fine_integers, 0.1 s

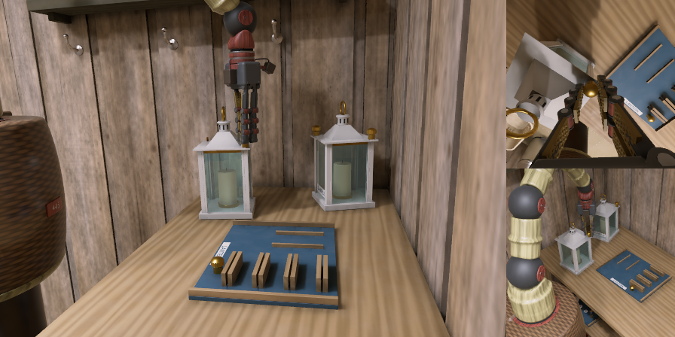R 608 209 226, 0 0 -100, 56 -83 0, 23. Base. Camera 636 -793 365, -1 97 -22, 100 0 -4
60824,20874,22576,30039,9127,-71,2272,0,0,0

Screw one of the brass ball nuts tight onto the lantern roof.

60776,20921,22600,30031,9126,-92,4389,-12,-20,-1
